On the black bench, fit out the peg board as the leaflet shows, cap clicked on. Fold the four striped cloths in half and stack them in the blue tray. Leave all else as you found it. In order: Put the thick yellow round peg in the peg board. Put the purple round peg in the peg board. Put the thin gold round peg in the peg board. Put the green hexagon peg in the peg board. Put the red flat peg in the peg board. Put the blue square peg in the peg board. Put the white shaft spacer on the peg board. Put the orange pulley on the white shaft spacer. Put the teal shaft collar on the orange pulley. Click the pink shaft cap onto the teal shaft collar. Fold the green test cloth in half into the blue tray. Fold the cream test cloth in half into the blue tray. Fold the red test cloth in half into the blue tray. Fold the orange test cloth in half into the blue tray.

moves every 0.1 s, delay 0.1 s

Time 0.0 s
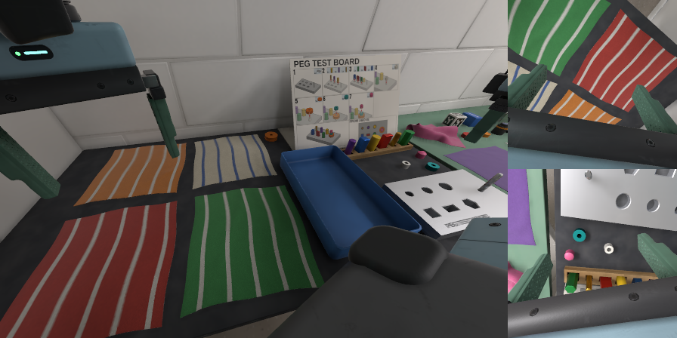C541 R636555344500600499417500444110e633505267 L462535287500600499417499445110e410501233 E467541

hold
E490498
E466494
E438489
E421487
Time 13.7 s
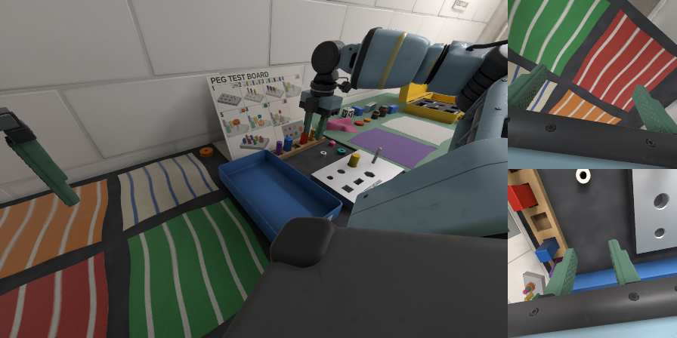C537 R543568382501600500557499418042e599518332 L443537269500600499442499419110e414502200 E446537

R469501512
R471500511501499501500
R471503510500499501500
R473507509
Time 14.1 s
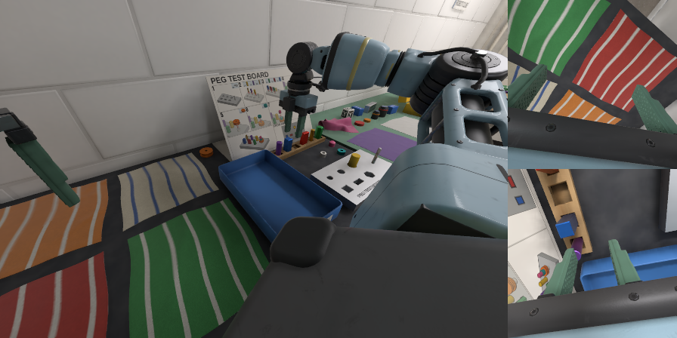C537 R530568387500600500557500418042e587517338 L443537269500600499442499419110e414503200 E446537

R481513507500499501500
R489516504
R496518502
R499520501
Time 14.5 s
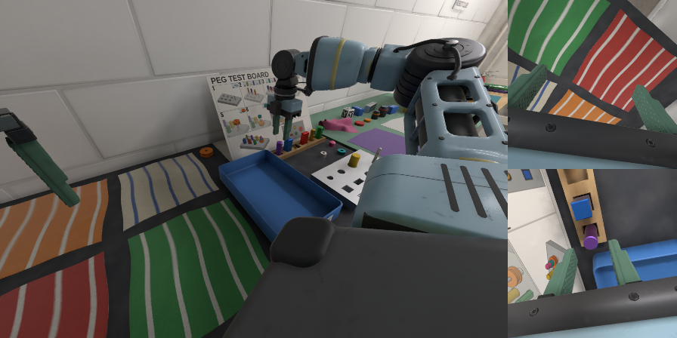C537 R523574389500600499558499418042e582516340 L443537269500600499442499419110e414503200 E446537

R500521500
R500520500
R500515500
R500510500
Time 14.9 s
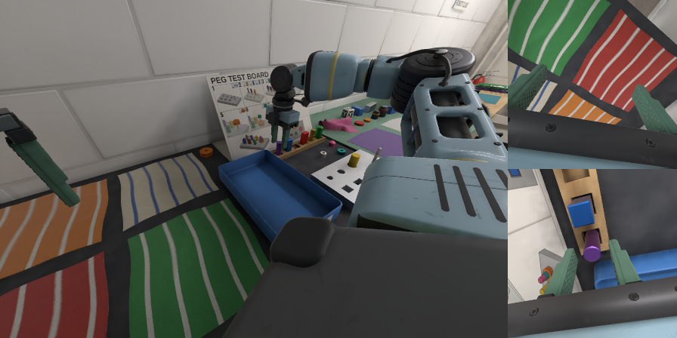C537 R523582389500600499558500418042e583520341 L443537269500600499442499419110e414503200 E446537

R500505500
hold
hold
R500500500500500500460
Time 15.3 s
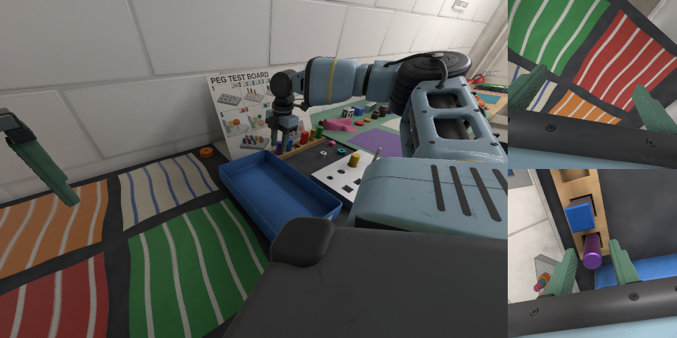C537 R523584389500600499558500418042e583520342 L443537269500600499442499419110e414503200 E446537

R500500500500500500460
R500500500500500500462
hold
hold
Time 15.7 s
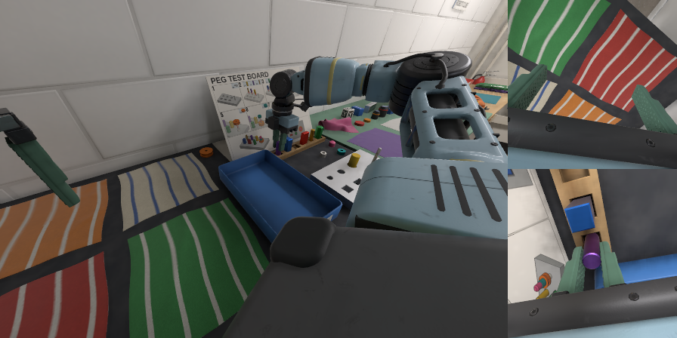C537 R523584389500600499558500418020e583520342 L443537269500600499442499419110e414503200 E446537

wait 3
R500496500
R500491500
R500484500
R500479500
R501475499
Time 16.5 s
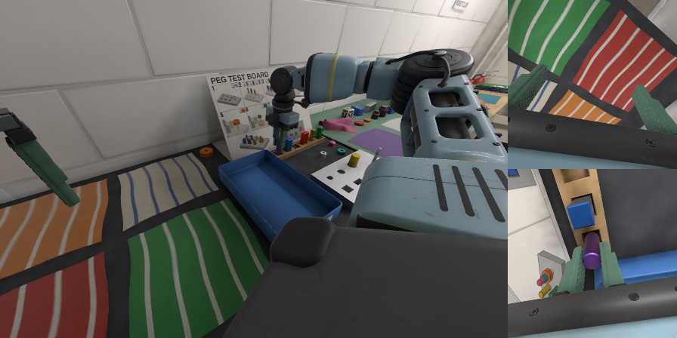C537 R523580389500600499558500418020e583518341 L443537269500600499442499419110e414503200 E446537

R502474498
R507477495
R513481491
R519489488500501499500
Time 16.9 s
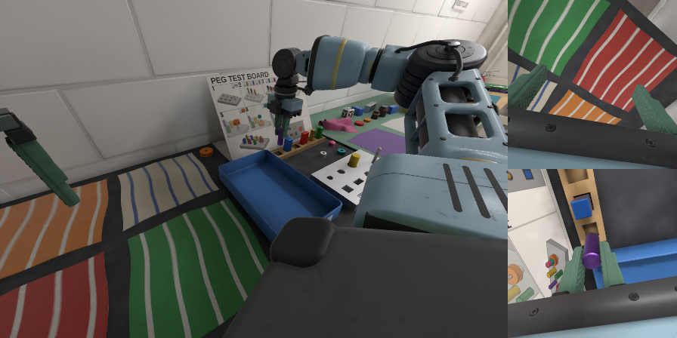C537 R525569388499600500558500418020e586517339 L443537269500600499442500419110e414503200 E446537

R522495487
R523499486e524519492
R523500485500500500500e523504486
R524500483e523487478
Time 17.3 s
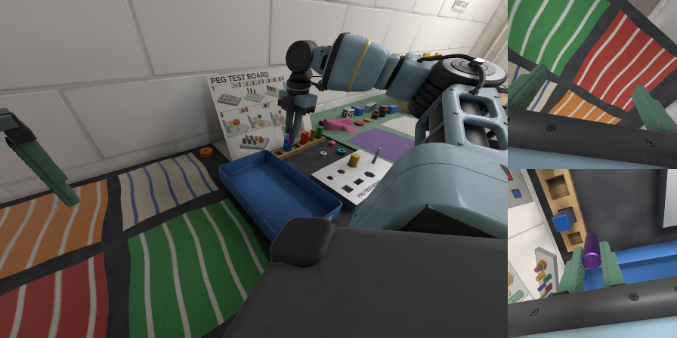C537 R534567382500600500558500418020e596522335 L443537269500600499442499419110e414503200 E446537

R527500482500501499500e523481474
R531500479e524481470
R535500476500501500500e527484465
R538500474e529489462
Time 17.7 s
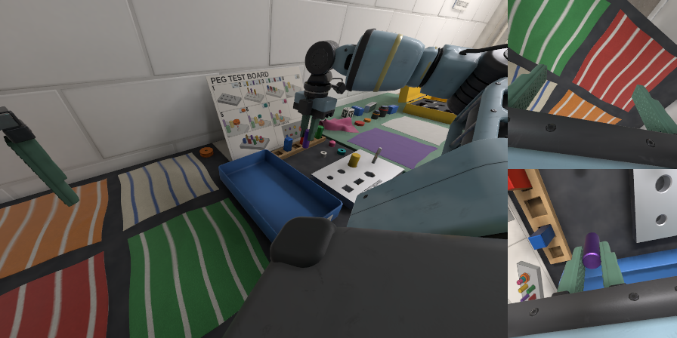C537 R546567374500600501557500418020e607514322 L443537269500600499442500419110e414502200 E446537

R538500473
R536500475500501499500
R532501477
R525503482
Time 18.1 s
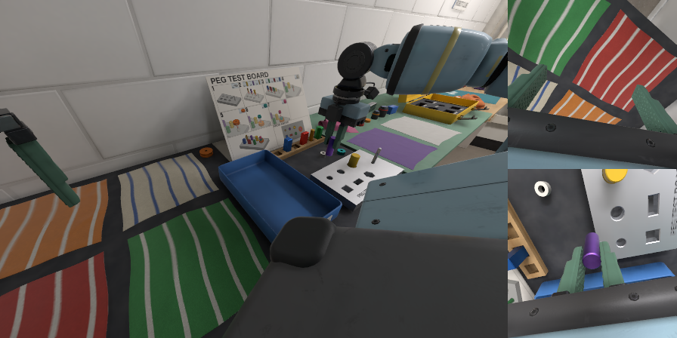C537 R562567363500600501556501417020e617511305 L443537269500600499442500419110e414503200 E446537

R518507488
R511512494
R505515497
R501514499
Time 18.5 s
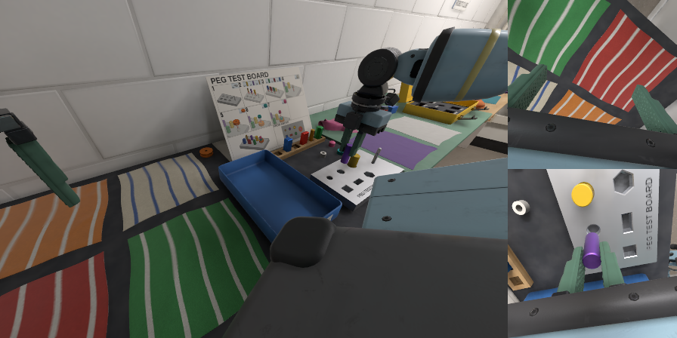C537 R568571358500600501556501417020e620511300 L443537269500600499442500419110e414503200 E446537

R500511500
R500506500
R500502500
hold
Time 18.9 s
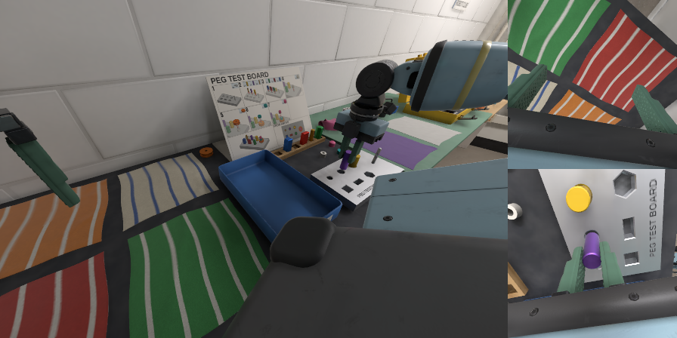C537 R569575358501600501556501417020e620512300 L443537269500600499442499419110e414503200 E446537

hold
R499502500
R498504500
R498505500
R499506501
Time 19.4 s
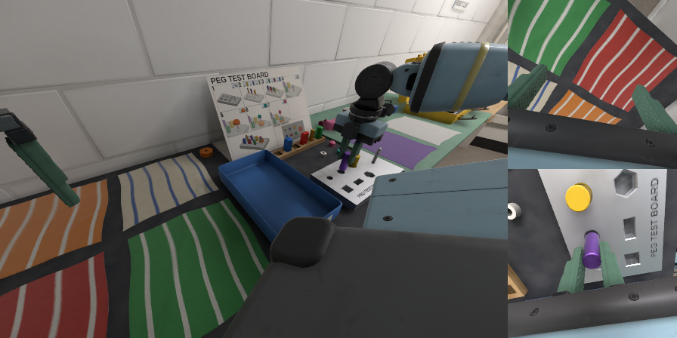C537 R568577358501600501556501417020e620512301 L443537269500600499442499419110e414503200 E446537

R499507500
R500507500
R500507500
R500507500
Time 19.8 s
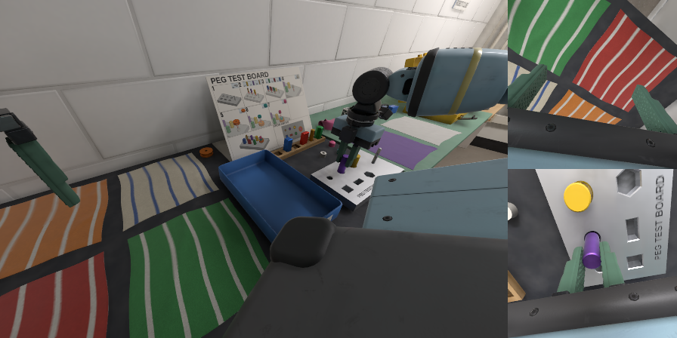C537 R568580358501600501556500417020e620513301 L443537269500600499442499419110e414503200 E446537

R500507500
R500506500
R499505500
R500505500
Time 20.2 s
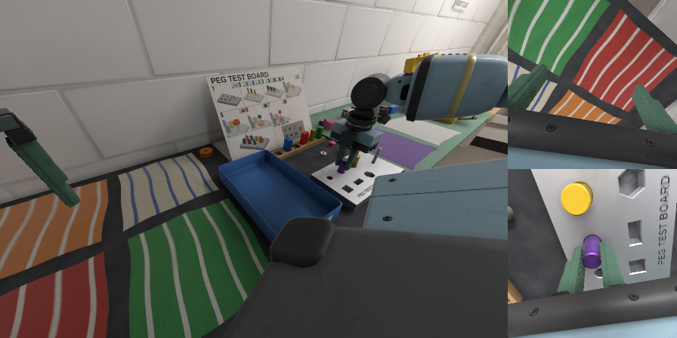C537 R568582358501600501556501417020e620513302 L443537269500600499442499419110e414503200 E446537

hold
R500501500
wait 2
R500501500500500500517
hold
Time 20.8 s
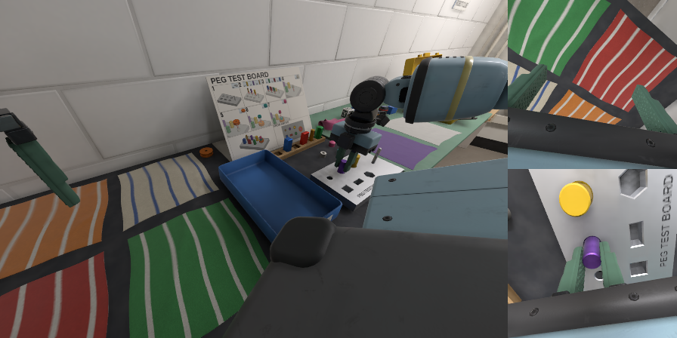C537 R568583358501600501556501417020e620513302 L443537269500600499442499419110e414503200 E446537

hold
hold
hold
hold
R500496500
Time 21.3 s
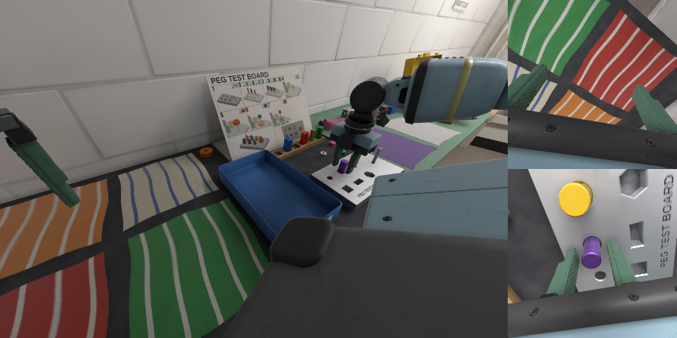C537 R568584358501600501556501417037e620513302 L443537269500600499442499419110e414503200 E446537

R500492500
R500485500
R500479500
R500474501
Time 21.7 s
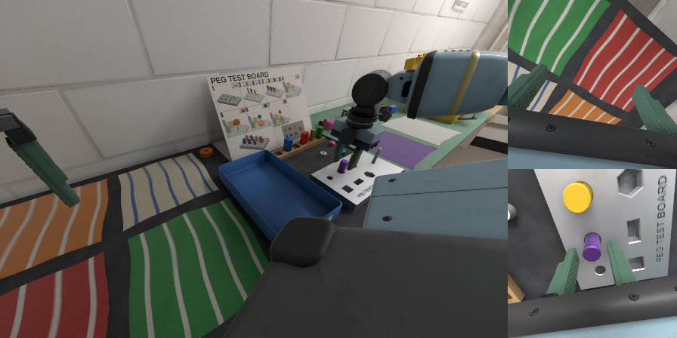C537 R568578358501600501556501417037e620512301 L443537269500600499442499419110e414503200 E446537

R500474503
R498477510
R497483520
R496491531
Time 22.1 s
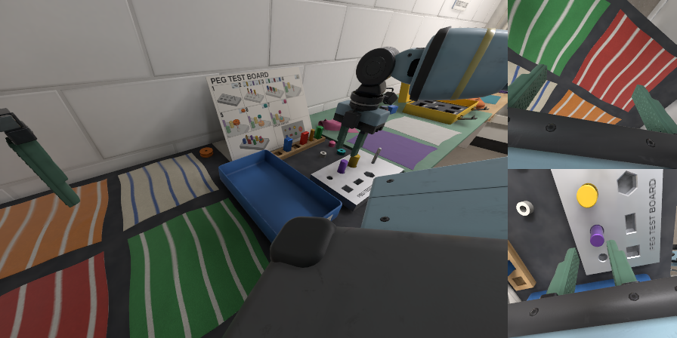C537 R567568363500600501556501417037e618511304 L443537269500600499442499419110e414503200 E446537

R496498539500499500500
R495500543
R495501544
R495501544
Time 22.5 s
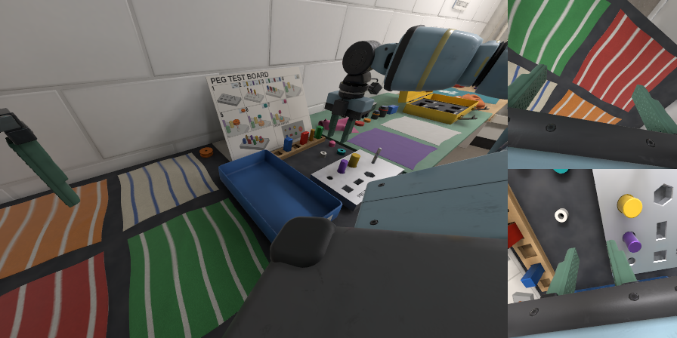C537 R565567380500600500557500418037e611515317 L443537269500600499442499419110e414503200 E446537

R494500544501499500500
R494500543
R494500541501499500500
R496500533e478526527
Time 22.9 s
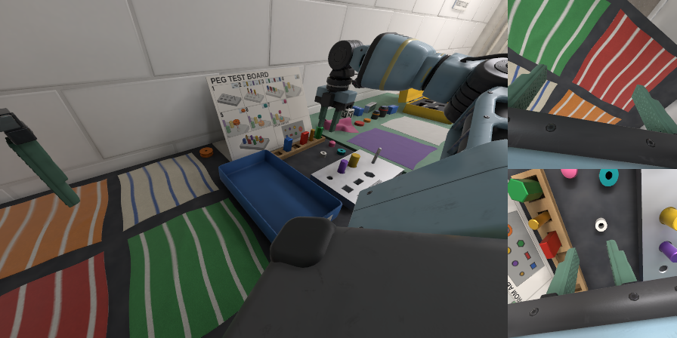C537 R563567398500600500558500418037e601524332 L443537269500600499442499419110e414503200 E446537

R497500524e482521520
R497500518e484514516
R498500517500500500500e484501511
R497501517
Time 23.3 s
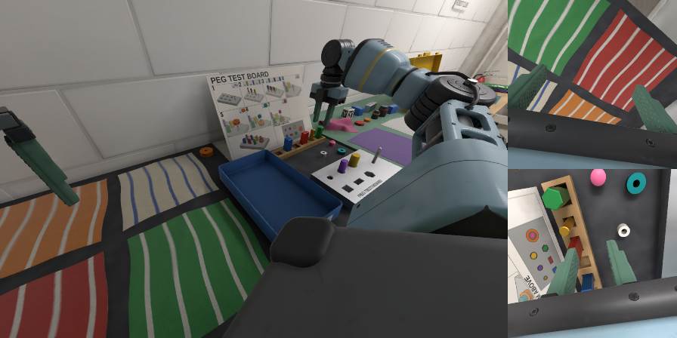C537 R562568407500600500557500418037e594529339 L443537269500600499442499419110e414502200 E446537

R495504519500499500500
R495507521
R496512518501499500500
R497516511
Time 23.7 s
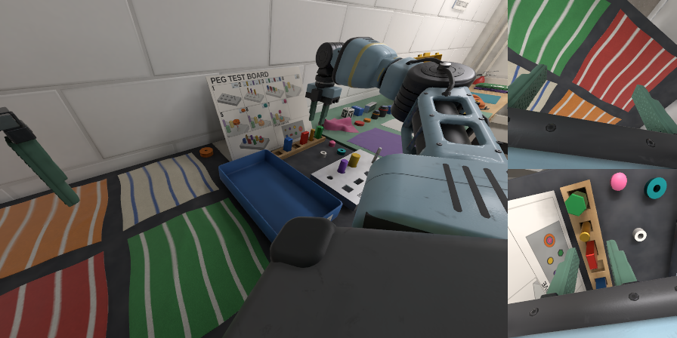C537 R561571415500600500558500419037e585523342 L443537269500600499442499419110e415502200 E446537

R499519505
R500520502
R500520500
R500520500
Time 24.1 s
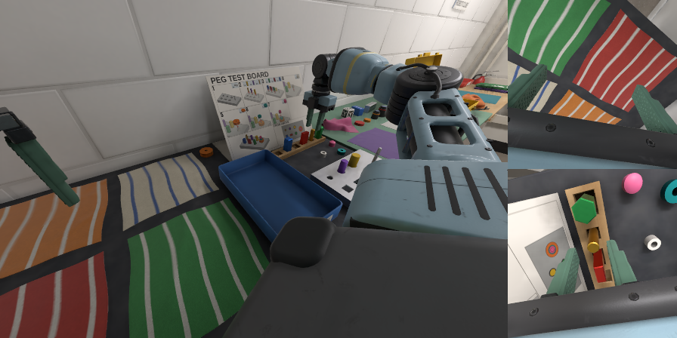C537 R561579416500600500558500419037e585527343 L443537269500600499442499419110e414502200 E446537

R501516500
R501511500
R500505500
hold
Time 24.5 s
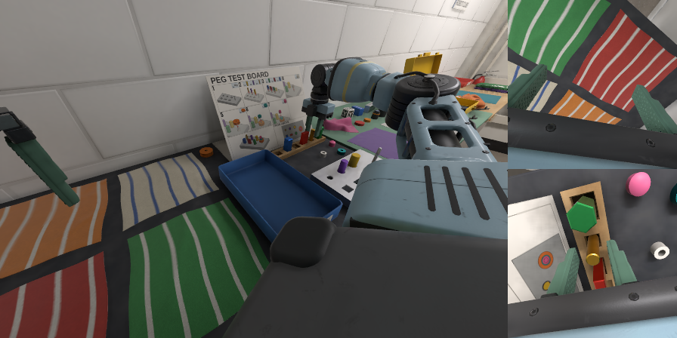C537 R561584416500600501558500419037e586529343 L443537269500600499442499419110e414502200 E446537

hold
R500500500500500500463
hold
hold
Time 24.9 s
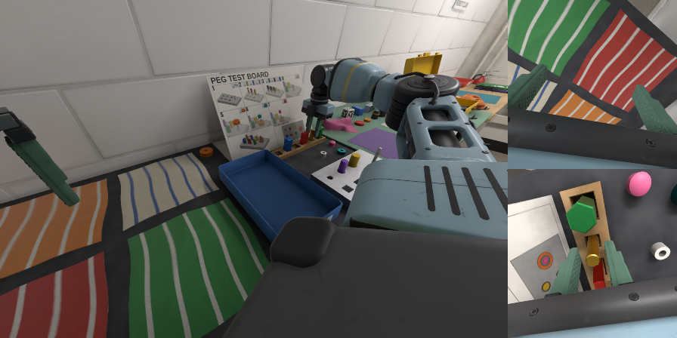C537 R561584416500600501558500419018e586529343 L443537269500600499442499419110e414502200 E446537

hold
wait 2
R500496500
R500492500
R499484500
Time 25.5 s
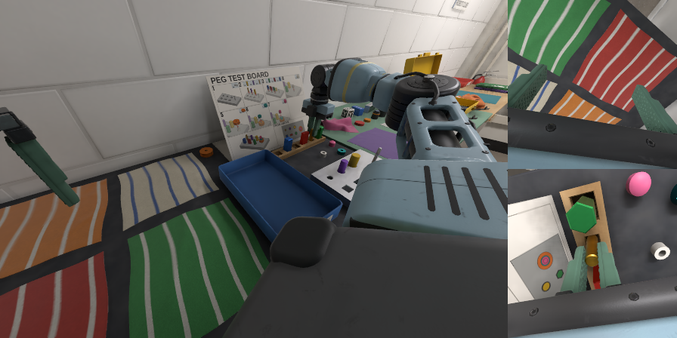C537 R561583416500600501558500419015e586529343 L443537269500600499442499419110e414502200 E446537

R499478500
R500474499
R501475496
R500477490
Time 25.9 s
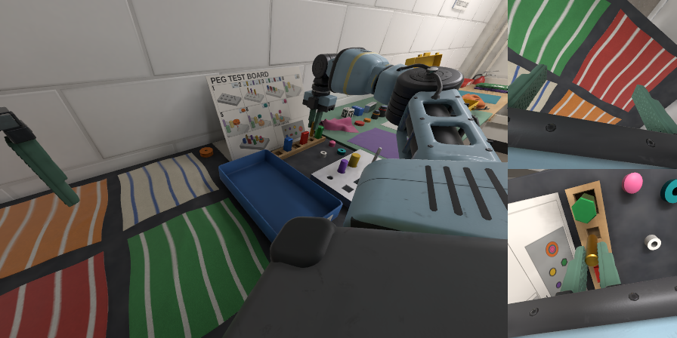C537 R561574416500600501558501419015e585524342 L443537269500600499442499419110e414502200 E446537

R500481484e514498492
R501489482499501500500e517509493
R501496482e517517495
R501500483e516519495
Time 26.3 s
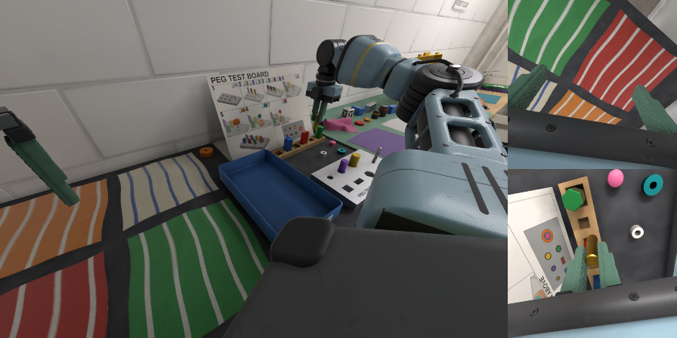C537 R561567410500600500558501418015e592528340 L443537269500600499442500419110e414502200 E446537

R500500484500500500500e514513494
R499499484e513506492
R499499479e516492487
R499499474500501500500e519476480
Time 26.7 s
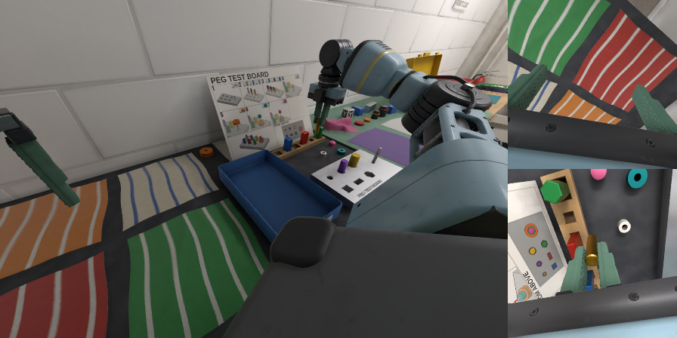C537 R560567402500600501558501419015e598530336 L443537269500600499442499419110e414502200 E446537

R499500470e519470476
R498500465e519474474
R497500459
R497500454499501500500
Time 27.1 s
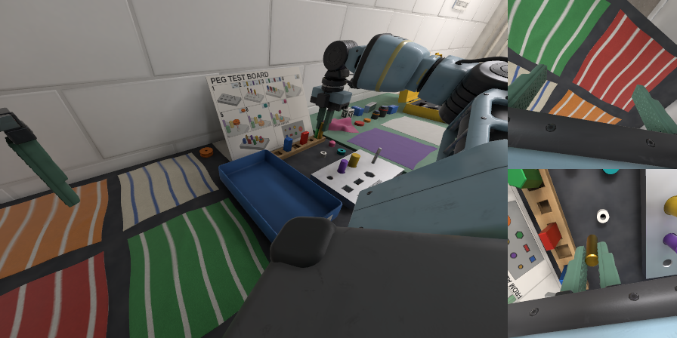C537 R559567389500600501557501418015e607519325 L443537269500600499442499419110e414503200 E446537

R497500453
R497500454
R497500454e516493473
R497499455500501500500e515496474
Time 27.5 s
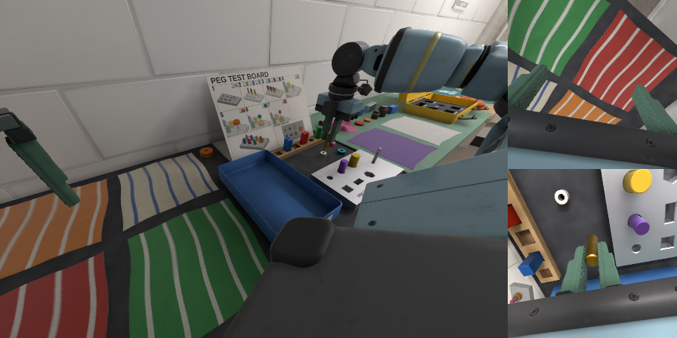C537 R558568369500600501557501418015e614514312 L443537269500600499442499419110e414503200 E446537

R497499460
R497502468
R497506477
R498511487
